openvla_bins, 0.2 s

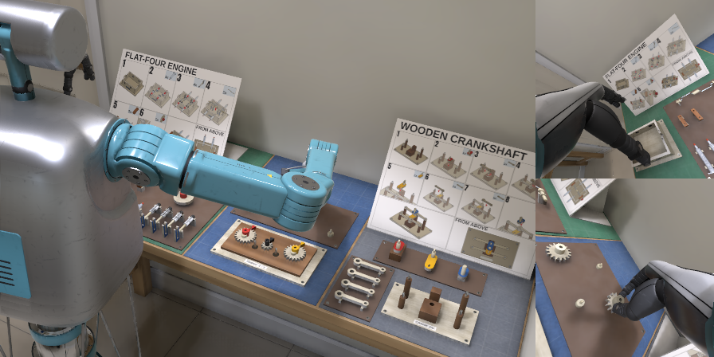R 110 44 1664, -2 82 58, 1 -58 82, 5, tips 15 32 124, 16 59 126, 7 44 65. L -489 -241 1618, -3 82 58, -27 55 -79, 96, tips 15 12 123, 21 -106 124, 4 -106 125. Base. Camera 1067, 3 -82 -58

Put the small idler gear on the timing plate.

104 142 107 128 140 135 0 128 128 128 128 128 128 128 128 128 128 128 128 128 128 128 255 128 128 128 128 128 128 128 128 128 128 128 128
